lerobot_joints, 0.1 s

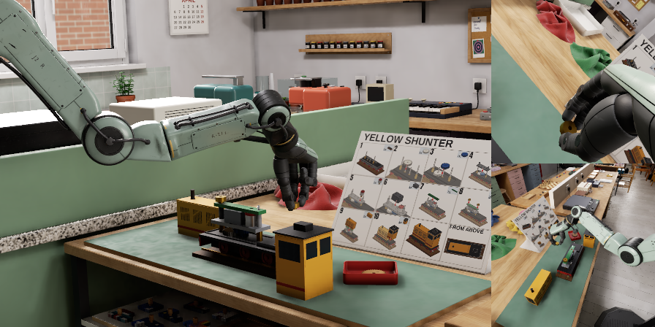R joints 38 30 73 29 -74 -49, 665 -320 140, 6 -1 -100, 99 16 6, 15, tips 19 38 149, 31 73 149, 8 71 150, -13 50 69. Torso joints 786. Camera -829 -1331 532, 78 60 -17, 60 -80 -4
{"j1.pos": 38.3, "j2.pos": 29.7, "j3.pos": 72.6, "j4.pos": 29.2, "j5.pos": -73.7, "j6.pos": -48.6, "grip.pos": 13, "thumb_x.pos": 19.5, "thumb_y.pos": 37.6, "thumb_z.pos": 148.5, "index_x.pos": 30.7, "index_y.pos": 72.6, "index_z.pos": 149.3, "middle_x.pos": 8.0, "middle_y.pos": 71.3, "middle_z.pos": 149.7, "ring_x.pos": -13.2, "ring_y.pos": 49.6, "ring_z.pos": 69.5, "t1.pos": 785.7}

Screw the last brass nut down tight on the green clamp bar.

{"j1.pos": 40.8, "j2.pos": 29.7, "j3.pos": 77.6, "j4.pos": 33.3, "j5.pos": -84.3, "j6.pos": -55.5, "grip.pos": 1, "thumb_x.pos": 20.3, "thumb_y.pos": 50.4, "thumb_z.pos": 145.0, "index_x.pos": 29.6, "index_y.pos": 67.0, "index_z.pos": 147.5, "middle_x.pos": 7.8, "middle_y.pos": 65.1, "middle_z.pos": 147.2, "ring_x.pos": -13.2, "ring_y.pos": 50.2, "ring_z.pos": 68.1, "t1.pos": 785.7}
